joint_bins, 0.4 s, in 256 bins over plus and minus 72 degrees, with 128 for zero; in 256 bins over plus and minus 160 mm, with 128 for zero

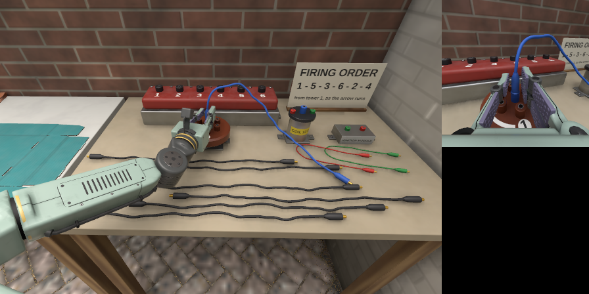R joints -86 104 99 131 18 -33 62, 801 82 962, 97 -23 -3, -23 -97 1, 24. Torso joints 569. Base. Camera 241 5 1308, 76 4 -64, 6 -100 0

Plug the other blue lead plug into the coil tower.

120 132 123 140 118 125 123 50 128 128 128 128
